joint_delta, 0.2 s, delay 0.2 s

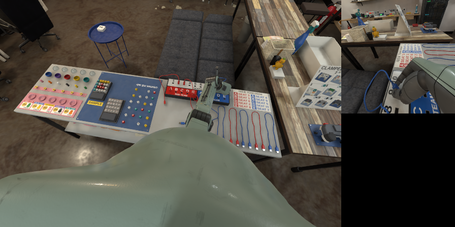R joints 10 38 43 -32 -51 113, 827 -202 63, 60 12 -79, -6 -98 -19, 2, tips 20 40 148, 21 70 150, 9 54 77, -13 51 69. Torso joints 660. Base. Camera 93 14 891, 45 11 -88, 23 -97 0

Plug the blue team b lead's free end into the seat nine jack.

R462454488258565756498t500510497i502490497m500500500r500500500
